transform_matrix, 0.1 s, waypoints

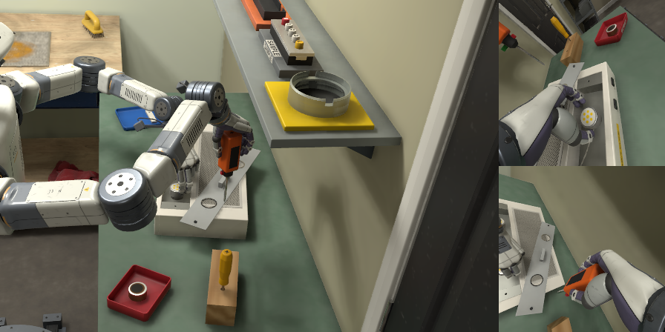R 642 -15 309, 0 0 -100, 84 54 0, 35, tips 19 22 124, 20 74 126, 4 72 125, -12 70 121, -28 68 109. L 542 151 82, 2 1 -100, -31 95 0, 57, tips 15 -11 124, 24 -83 126, 6 -82 125, -10 -41 64, -22 -40 58. Base. Camera 355 -1291 1179, 22 79 -57, 98 -19 10
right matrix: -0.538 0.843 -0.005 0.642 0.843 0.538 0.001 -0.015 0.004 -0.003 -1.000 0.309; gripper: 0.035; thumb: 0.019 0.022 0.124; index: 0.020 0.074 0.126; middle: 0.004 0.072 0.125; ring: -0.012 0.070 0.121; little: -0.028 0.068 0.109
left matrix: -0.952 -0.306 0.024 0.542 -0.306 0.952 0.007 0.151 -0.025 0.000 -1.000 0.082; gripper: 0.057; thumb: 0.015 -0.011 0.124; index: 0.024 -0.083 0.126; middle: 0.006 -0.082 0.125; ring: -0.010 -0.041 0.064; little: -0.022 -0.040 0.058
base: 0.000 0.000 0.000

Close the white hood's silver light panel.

right matrix: -0.538 0.843 -0.003 0.641 0.843 0.538 0.001 -0.015 0.002 -0.002 -1.000 0.311; gripper: 0.021; thumb: 0.018 0.056 0.112; index: 0.020 0.054 0.121; middle: 0.005 0.062 0.122; ring: -0.012 0.065 0.120; little: -0.028 0.069 0.109
left matrix: -0.952 -0.306 0.023 0.552 -0.306 0.952 0.006 0.151 -0.023 -0.001 -1.000 0.121; gripper: 0.043; thumb: 0.015 -0.020 0.124; index: 0.024 -0.074 0.126; middle: 0.006 -0.073 0.125; ring: -0.010 -0.041 0.065; little: -0.021 -0.039 0.059
